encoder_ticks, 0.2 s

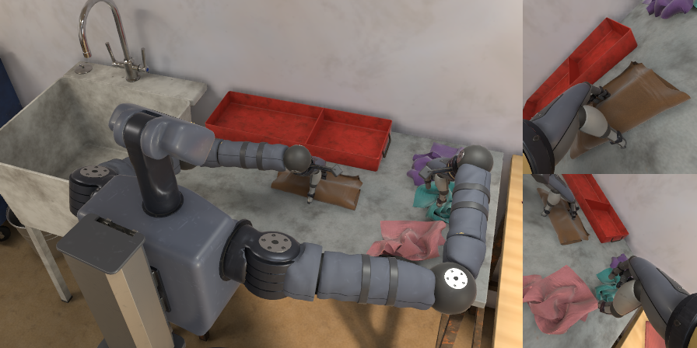R joints 73 72 -62 84 102 -69 -32, 559 -421 142, 0 0 -100, 77 64 0, 32, tips 15 15 124, 15 79 125, 6 44 74, -10 40 66, -21 39 60. L joints 68 2 -80 82 30 -90 81, 568 -91 16, 0 0 -100, -100 -8 0, 94, tips 15 6 125, 21 -101 126, 4 -104 125, -12 -102 121, -28 -101 104. Torso joints 609. Base. Camera -472 -558 1141, 62 39 -68, 48 -87 -6
2874,2869,1341,3009,3209,1268,1689,32,15,15,124,15,79,125,6,44,74,-10,40,66,-21,39,60,2823,2067,1134,2985,2392,1027,2968,94,15,6,125,21,-101,126,4,-104,125,-12,-102,121,-28,-101,104,609,0,0,2048

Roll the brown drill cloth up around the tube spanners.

2874,2869,1341,3009,3209,1268,1689,32,15,15,124,15,79,125,6,44,74,-10,40,66,-21,39,60,2823,2066,1134,2985,2392,1027,2968,89,15,4,125,21,-99,125,4,-99,125,-12,-99,121,-28,-98,105,609,0,0,2048
